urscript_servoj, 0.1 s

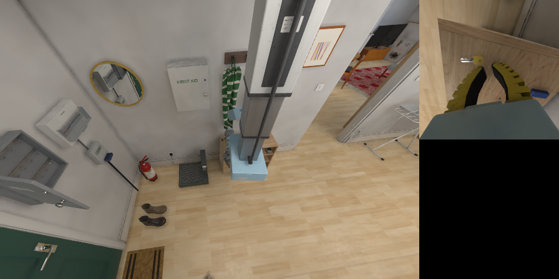R joints -44 15 26 9 -146 31 -125, 716 50 644, 0 0 -100, 79 62 0, 16. Torso joints 153. Base. Camera -543 182 2142, 67 6 -74, 5 -100 -4
servoj([-0.7628, 0.2634, 0.4573, 0.1555, -2.5514, 0.5450, -2.1729])
rq_move(211)
set_torso([0.153])
set_base([0.000, 0.000, 0.0000])

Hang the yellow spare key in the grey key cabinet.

servoj([-0.8248, 0.2278, 0.5064, 0.1766, -2.4219, 0.5554, -1.9836])
rq_move(215)
set_base([0.000, 0.000, -0.0001])
